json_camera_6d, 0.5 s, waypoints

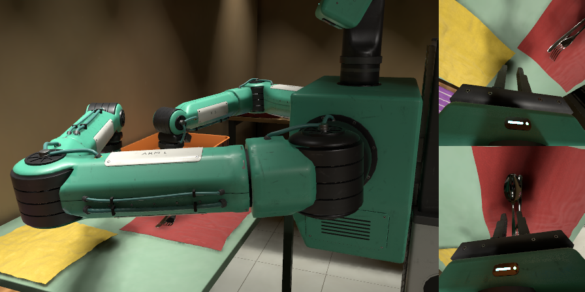R -130 135 1194, 1 97 25, 98 5 -20, 22. L -263 137 1037, 0 97 26, 99 -3 11, 23. Base. Camera 489, -1 -97 -26
{"right": {"position": [-0.130, 0.135, 1.194], "rotation": [0.205, -0.245, 0.948, 0.979, 0.045, -0.200], "gripper": 0.022}, "left": {"position": [-0.263, 0.137, 1.037], "rotation": [-0.118, -0.256, 0.959, 0.993, -0.033, 0.114], "gripper": 0.023}, "base": [0.000, 0.000, 0.000]}

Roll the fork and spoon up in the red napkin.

{"right": {"position": [-0.134, 0.128, 1.219], "rotation": [-0.090, -0.251, 0.964, 0.996, -0.026, 0.086], "gripper": 0.026}, "left": {"position": [-0.259, 0.139, 1.051], "rotation": [-0.379, -0.233, 0.896, 0.925, -0.101, 0.365], "gripper": 0.025}, "base": [0.000, 0.000, 0.001]}
